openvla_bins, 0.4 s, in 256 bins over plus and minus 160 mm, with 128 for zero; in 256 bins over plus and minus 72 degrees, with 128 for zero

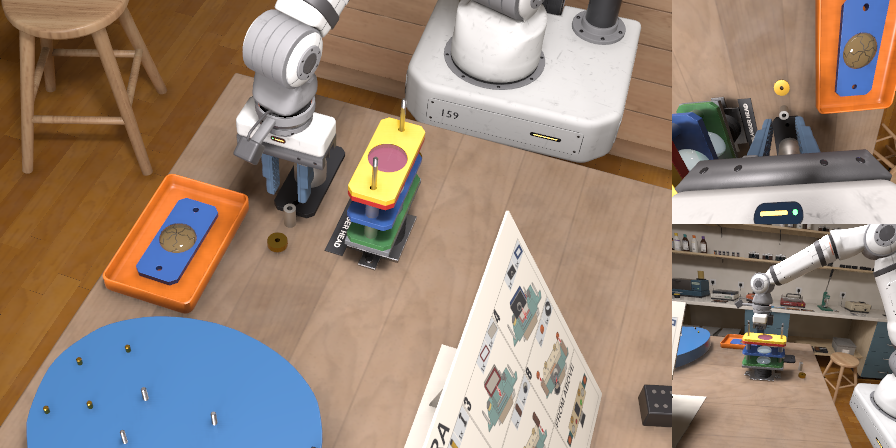R -60 -47 1268, -1 65 76, -93 -28 23, 32. Camera 1011, 2 -64 -76

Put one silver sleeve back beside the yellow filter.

128 133 134 128 128 128 73
